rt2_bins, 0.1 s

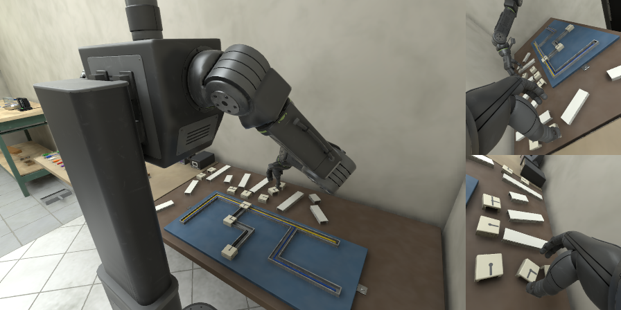R 503 -65 46, -1 0 -100, 57 82 0, 53, tips 13 8 105, 20 73 106, 5 73 105, -9 34 55, -18 33 50. L 362 321 138, 0 0 -100, -9 100 0, 50, tips 13 -8 105, 20 -71 105, 5 -70 105, -9 -34 56, -18 -33 50. Base. Camera -282 -465 580, 72 56 -42, 60 -80 -5

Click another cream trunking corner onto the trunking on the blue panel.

0 128 128 127 128 127 129 78 128 124 128 128 130 128 128 130 128 128 128 128 128 128 128 128 128 128 128 128 128 95 128 128 128 128 128 128 128 128 128 128 128 128 128 128 128 128 128 128
